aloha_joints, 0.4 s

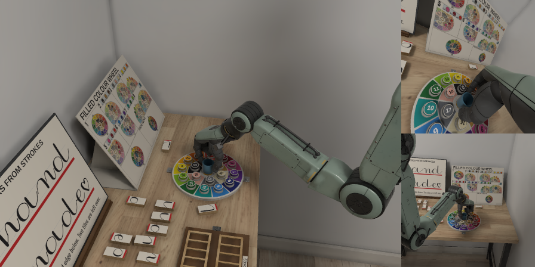R joints -5 -1 108 -5 -71 8, 567 45 54, 0 -1 -100, 100 -4 0, 27, tips 19 24 149, 20 88 150, 8 53 89, -13 48 80. Torso joints 712. Base. Camera -24 707 815, 56 -59 -59, -72 -70 2
[-0.089, -0.022, 1.893, -0.090, -1.235, 0.133, 0.23, 0.019, 0.024, 0.149, 0.020, 0.088, 0.150, 0.008, 0.053, 0.089, -0.013, 0.048, 0.080, 0.712, 0.000, 0.000, 0.000]

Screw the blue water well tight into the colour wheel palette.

[0.064, 0.024, 1.840, 0.304, -1.296, -0.503, 0.24, 0.019, 0.024, 0.149, 0.020, 0.087, 0.150, 0.008, 0.052, 0.090, -0.013, 0.048, 0.080, 0.712, 0.000, 0.000, 0.000]
